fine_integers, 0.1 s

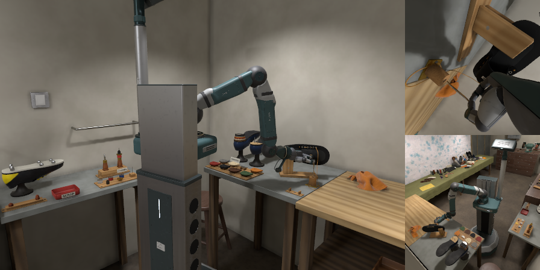R 439 -477 123, 7 -98 -17, 99 8 -9, 0, tips 18 39 106, 19 51 108, 7 45 63. Base. Camera -869 -701 495, 81 55 -19, 56 -83 0
43938,-47720,12349,12243,14333,-11370,0,1776,3917,10628,1915,5112,10801,673,4534,6265,0,0,0

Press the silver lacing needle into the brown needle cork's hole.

43921,-47709,12178,12244,14337,-11370,0,1786,4359,10389,1946,4624,10501,673,4487,6301,20,0,2
